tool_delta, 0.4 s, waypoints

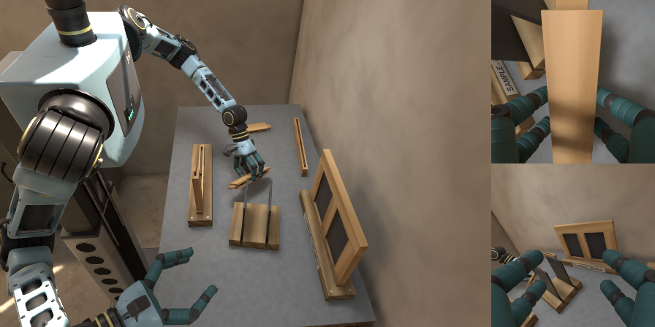R -75 523 232, 75 15 64, 59 30 -75, 59, tips 19 -38 131, 19 38 131, -19 38 131, -19 -38 131. L 43 803 729, 29 80 -52, -64 56 52, 37, tips 19 26 130, 19 -27 131, -19 -27 131, -19 26 131. Base. Camera 880, 2 71 70, 100 -3 0

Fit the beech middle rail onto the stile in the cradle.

R500500500500500500499t500500500i500500500m500500500r500500500 L525511472539502461484t500480493i500531488m500531488r500471488 B500500500
